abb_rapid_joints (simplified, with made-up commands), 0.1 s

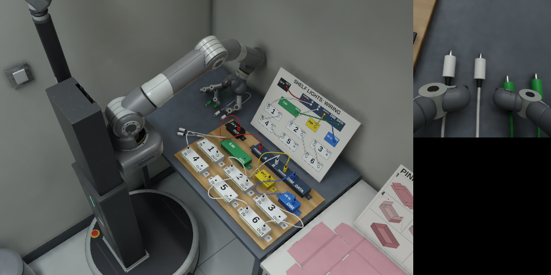R joints 12 62 23 73 -47 104 -120, 560 33 842, -61 3 -79, -13 98 14, 22, tips 0 -24 158, 30 125 157, 0 21 160, -30 125 157. Torso joints 753. Base. Camera -321 -952 2187, 40 50 -76, 78 -63 0
MoveAbsJ [11.6,62.0,23.0,73.3,-46.8,103.6,-120.0], v10, fine, tool0;
g_MoveTo 22.2;
Set_thumb [0.0,-24.1,157.7];
Set_index [30.3,125.0,156.7];
Set_middle [0.0,21.4,160.0];
Set_ring [-30.3,124.7,156.9];
Set_torso [752.7];
Set_base [0.0,0.0,0.0];

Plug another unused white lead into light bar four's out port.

MoveAbsJ [12.0,62.0,23.2,75.1,-46.1,101.3,-118.7], v80, fine, tool0;
g_MoveTo 22.6;
Set_thumb [0.0,-23.5,157.0];
Set_index [30.3,124.6,156.7];
Set_middle [0.0,22.0,159.6];
Set_ring [-30.3,124.8,157.4];
